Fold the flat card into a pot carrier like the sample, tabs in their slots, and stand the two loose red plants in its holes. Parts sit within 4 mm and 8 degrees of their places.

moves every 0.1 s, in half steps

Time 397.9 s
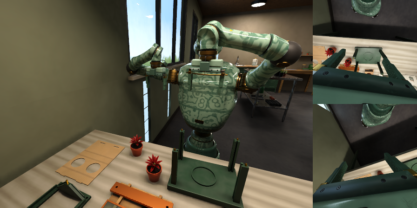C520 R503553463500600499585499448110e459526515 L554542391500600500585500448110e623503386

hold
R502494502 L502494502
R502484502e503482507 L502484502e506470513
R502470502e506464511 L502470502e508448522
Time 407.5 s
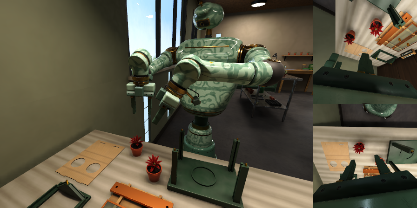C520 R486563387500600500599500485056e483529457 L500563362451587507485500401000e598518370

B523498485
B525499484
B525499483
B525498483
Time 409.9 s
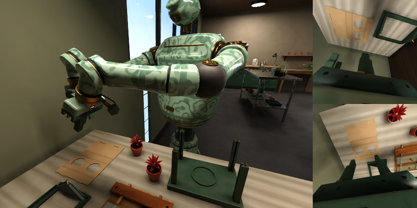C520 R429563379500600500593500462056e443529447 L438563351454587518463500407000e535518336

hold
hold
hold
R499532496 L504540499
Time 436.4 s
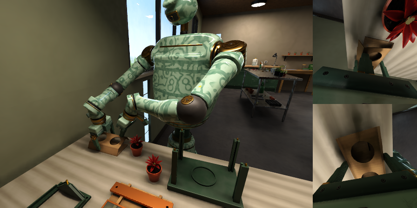C520 R436612407507598517538481590104e438557469 L458605408461591516462500408000e531545350

R497502493 L499500496
R497502493500500500493 L499500494
L497500493
R499502496502500500492 L497500493
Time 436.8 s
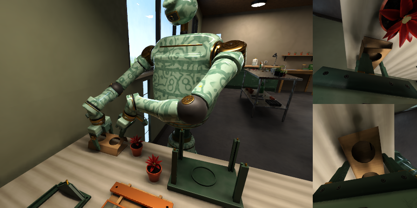C520 R435612405507598517538482591096e438556468 L457605407461591516462500407000e531544350

R499502496 L497500493
R498502498500500498490 L497500493
R498502498 L497500493
R498502498500500500490 L499500496
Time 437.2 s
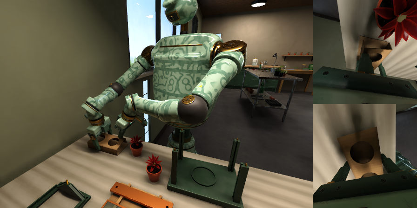C520 R435612404508598517538481591087e438556467 L457605405461591516462500408000e531544349

R500502498502500500490
R502500498502500500490 L500498498
R502500500500500500490
R500500500500500500490e506506499
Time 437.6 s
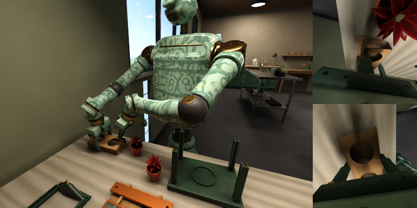C520 R434612404507598517538481590084e438556467 L457605405461591516462500407000e531544349

R500500500 L500500500
hold
hold
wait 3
L502498502
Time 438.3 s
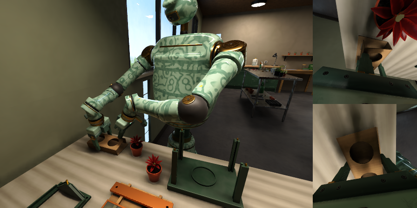C520 R434612404508598518538481590084e439557466 L457605405461591516462500407000e531544349

hold
hold
hold
L502484500500498500500
R502500502 L500470498e494480491
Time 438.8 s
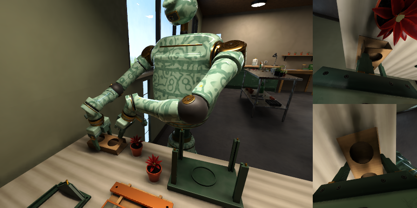C520 R434612404508598518538481590084e439557466 L457604405461591516462500407000e531544349

L498480491500498500500e496482491
L496500487
R500502500498500502500 L496518489
R502502502493500503512 L498526498
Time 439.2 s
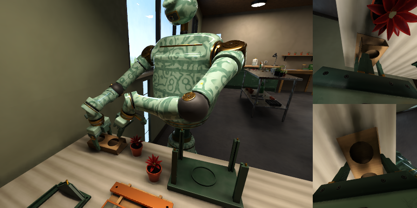C520 R434612404507598517538482591084e439557467 L456603403461591516463500407000e531542348

R505504507491500502500 L501522504
R506506511491500504500 L503516505
R504506509489500504500 L503512505
R503504505487500504500 L503510505
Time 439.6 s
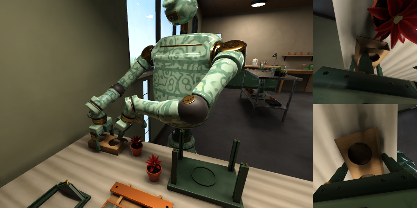C520 R435613406504599510539489592097e439559473 L456607404461591516463500407000e531544349

R502504502487500506500 L503510505
R502502502489500506500 L501510504
R502502502491500504500 L501510504
R502502500493500503500 L502508502
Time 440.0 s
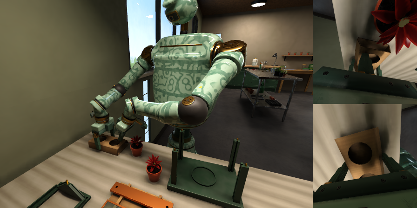C520 R435614406501600502539498592097e440561478 L457608404461591516463500407000e532545350

L502506502
R500500500498500500494 L500504500
R498500498
R499502496500500500490 L500502500
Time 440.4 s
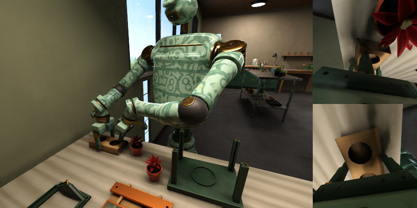C520 R435614406500600500539500592095e441561479 L457609405461591516463500407000e532546350

R497502493
R497504493500502500490 L502502502500500500500
R497504493500502500490
R497506495
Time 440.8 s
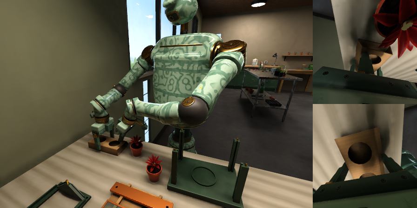C520 R435614405500600500539500592094e441561477 L457610405460591515463500407000e532546350

hold
R498508498 L498500500
R500510498
R500510500
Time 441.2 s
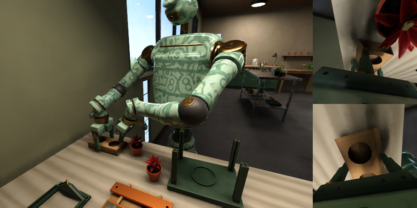C520 R435614405501600501539499592093e440561477 L457610405461591515463500407000e532546350

R500512500
L500502500
hold
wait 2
R500508500498500502505 L500498500
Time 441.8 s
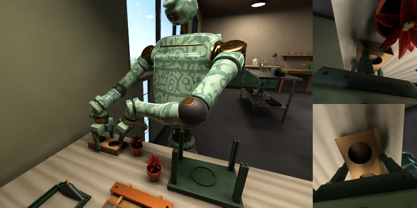C520 R435614405501600501539499592093e440561476 L457610405460591515463500407000e532546350

R500504500 L500494500
R500500500500500500500 L498490500
R500496500504500499500 L500488500
R500494498509500498500 L500490500
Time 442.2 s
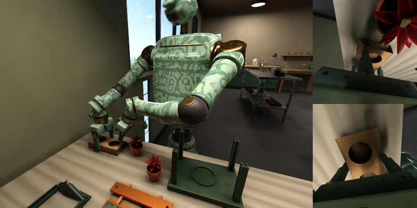C520 R435614405502600504539496592092e440560476 L457608405461591516463500407000e532545350

R498494498509500496492 L500492500
R499496496507500497500 L500494500
R499498496504500499490 L502496502
R499500496502500498490
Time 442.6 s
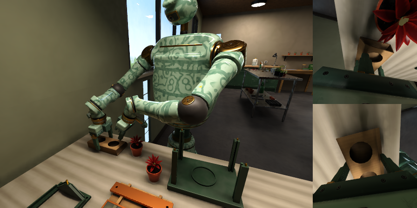C520 R434613404504600509539490592087e439559472 L457607405461591516463500407000e531545350

R498502498500500500490
R500500498500500502490
R500500498500500502490
R500502500498500500490
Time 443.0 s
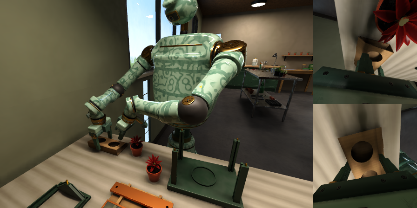C520 R434613404504599510539490592080e439559471 L457607405461591516463500407000e531545350

L500498500
hold
hold
R502498502500500500512
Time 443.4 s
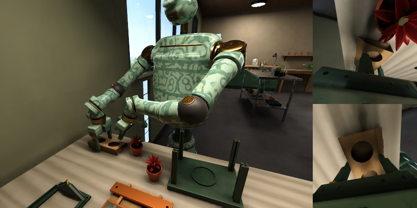C520 R434613404504600509539490592080e439559471 L457607405461591516463500407000e531545350

R501494504500500500530 L502500502
R501490504500500500500
R503486505502500498500 L502498502
R504480503507500497500
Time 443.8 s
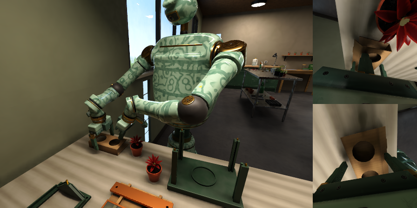C520 R435610405505599511539488591110e438558471 L457607405461591516463500407000e531545350

R500472502509500496500 L500496500
R500468500511500496500 L500496500
R500466500509500498500 L500494500
R500472498504500499500 L500494500
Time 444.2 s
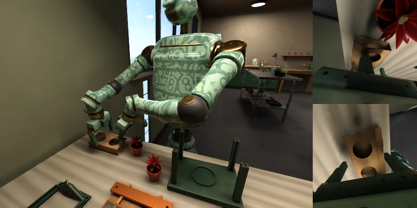C520 R435604405507598517538482591110e435553468 L457606405461591516463500407000e531544349

R498480498502500498500 L500494500
L502496500
R500496500
hold
hold
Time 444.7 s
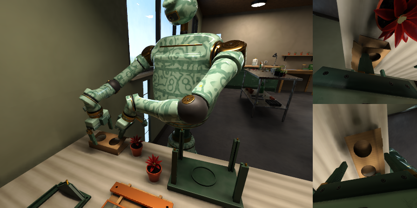C520 R434602404508598518538481590110e434551467 L457605405461591516463500407000e531544349

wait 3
R502500500
hold
R502500500
hold
hold
R507512507
R510526514
R510534514e518526514
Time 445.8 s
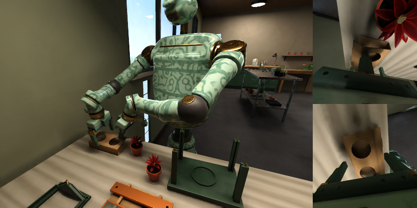C520 R436605406508598518538481590110e435553468 L457605405461591516463500407000e531544349

R506534511
R505530507
R503522505500500500497
R502512502
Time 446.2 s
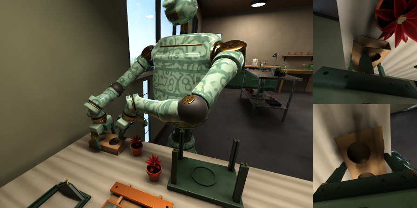C520 R437611407508598518538481590107e438557470 L457605405461591516463500407000e531544349

R498506500500500500496
R498502498 L500498502
R499502496500500500494
R499500496 L500498500
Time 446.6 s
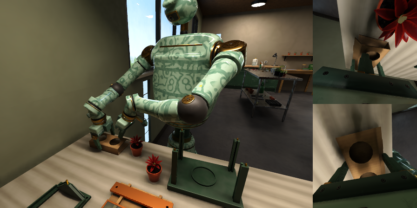C520 R436612407508598518538481590098e439558469 L457605405461591516463500407000e531544349

R499500494500500500494
R499500494 L500498498
R497500495500500502494
R497498495 L500498498
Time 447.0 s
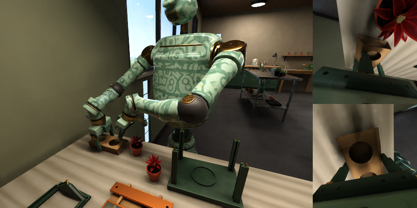C520 R436612406508598518538480590091e439557468 L457605405461591516463500407000e531544349

R499498496500500500493
R501500496 L498500498
R501500496500500500490 L498500498
R500500498498500500490
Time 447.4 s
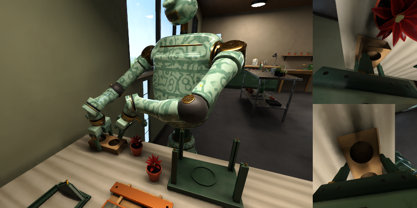C520 R435612405508598518538480590084e439557467 L457605404461591516463500407000e531544349

R500498500498500500490 L500498498
R500500500500500500500
R500500500
hold
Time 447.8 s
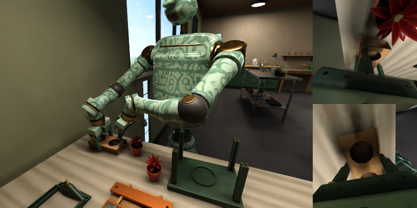C520 R435613405508598518538481590083e439557467 L456605404461591516463500407000e531544349

hold
R501498504498500500510 L504502501500502500500
R503500505498500502505 L506504499500504500500
R503502505493500503500 L506506501500504500500
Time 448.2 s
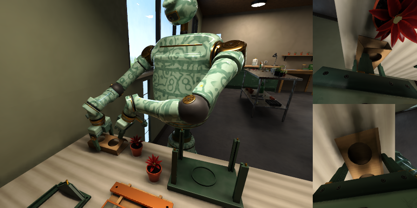C520 R435612405507598517538482591091e439557468 L457605404461591516462500408000e532544348

R504504503489500504500 L504506503
R501506504487500506500 L503508505
R501506504485500505500 L503510507
R502504502487500506500 L503510507
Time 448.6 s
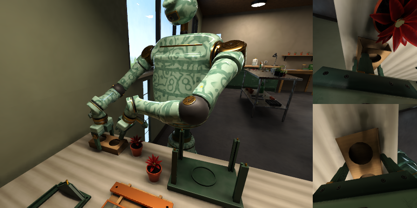C520 R436614406504600508539492592090e440560474 L458607405461591517461500408000e532545349

R502504502489500506500 L501508504
R502504500491500504500 L502506502
R502502500491500502500 L502504502
hold
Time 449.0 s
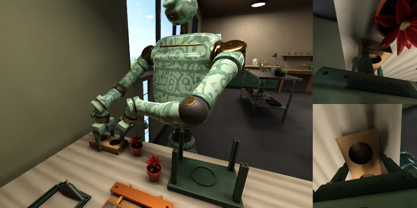C520 R436614406500600501539499592090e441561478 L458608405461591516461500408000e532546350

R500502500498500500494 L502504502
hold
R498502498
hold
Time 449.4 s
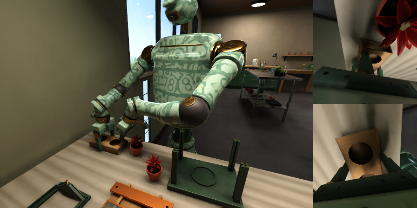C520 R436614406501600500539499592090e441561478 L458608406461590516461500408000e532546350

R498502498498500502490
hold
R498504498498500502490
R498504498498500502490
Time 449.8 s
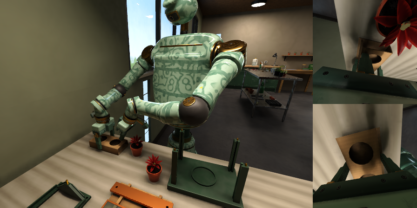C520 R436614406501600501539499592088e441561478 L458608406461590516461500408000e532546350

R500504498498500502490 L500506502
R500506498 L500508502
R500508498 L500510502
R500510498 L500512502
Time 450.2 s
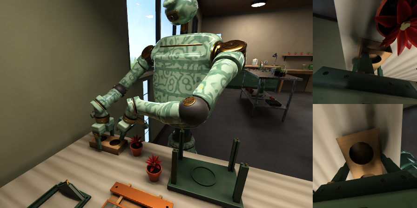C520 R436614406501600501539498592087e441561477 L458608406461590516461500408000e532546350

R500512498
L500514502
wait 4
R500508500 L500508502
R500504500 L500502502
R500500498498500500500 L500500502
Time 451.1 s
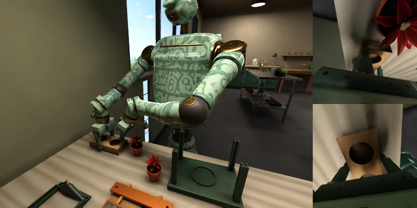C520 R436614406501600501539499592087e441561477 L458608406461590516461500408000e532546350

R500498498500500500500 L500496502
R500496500502500498490 L502494500
R500496500502500498490
R500498500502500498490 L500498500
